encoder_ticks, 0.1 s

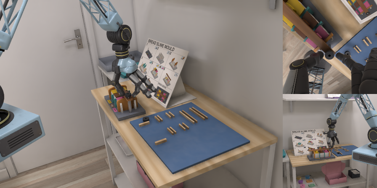R joints 14 30 5 116 -6 34 74, 633 -103 128, 0 -1 -100, 18 -98 1, 39, tips 0 -32 176, 30 123 158, 0 30 178, -30 122 159. Torso joints 495. Camera -215 -858 633, 71 57 -42, 58 -81 -11
2211,2394,2108,3367,1984,2431,2894,39,0,-32,176,30,123,158,0,30,178,-30,122,159,495

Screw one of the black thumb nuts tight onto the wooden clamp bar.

2281,2400,2194,3368,1907,2434,2657,39,0,-32,176,30,125,157,0,30,178,-30,124,158,495
